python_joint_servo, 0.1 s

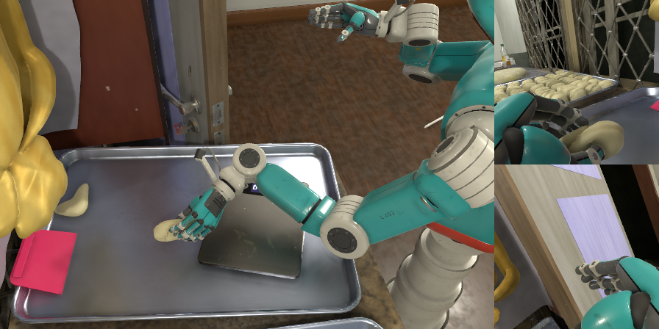R joints 52 28 -34 144 -163 76 -60, 340 -4 1170, 41 90 -12, 91 -40 13, 63, tips 10 -8 81, 14 69 82, 3 70 83, -8 70 80, -19 69 68. L joints 31 11 -2 80 121 87 -58, 409 344 937, 57 57 -60, 49 -81 -30, 16, tips 11 -19 82, 14 -45 82, 2 -45 82, -8 -41 81, -19 -42 72. Torso joints 382. Camera 55 661 1586, 38 -57 -73, -83 -56 1
right.servo_j([0.911, 0.493, -0.592, 2.516, -2.837, 1.334, -1.046])
right.gripper.move(0.063)
right.move_thumb(0.010, -0.008, 0.081)
right.move_index(0.014, 0.069, 0.082)
right.move_middle(0.003, 0.070, 0.083)
right.move_ring(-0.008, 0.070, 0.080)
right.move_little(-0.019, 0.069, 0.068)
left.servo_j([0.546, 0.199, -0.041, 1.396, 2.109, 1.512, -1.005])
left.gripper.move(0.016)
left.move_thumb(0.011, -0.019, 0.082)
left.move_index(0.014, -0.045, 0.082)
left.move_middle(0.002, -0.045, 0.082)
left.move_ring(-0.008, -0.041, 0.081)
left.move_little(-0.019, -0.042, 0.072)
torso.move(0.382)

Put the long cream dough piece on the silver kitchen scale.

right.servo_j([0.907, 0.525, -0.622, 2.508, -2.850, 1.301, -1.014])
left.servo_j([0.534, 0.190, -0.047, 1.301, 2.095, 1.470, -0.916])
left.gripper.move(0.001)
left.move_thumb(0.010, -0.022, 0.080)
left.move_index(0.014, -0.044, 0.082)
left.move_middle(0.003, -0.044, 0.082)
left.move_ring(-0.008, -0.040, 0.080)
left.move_little(-0.018, -0.042, 0.072)
torso.move(0.402)
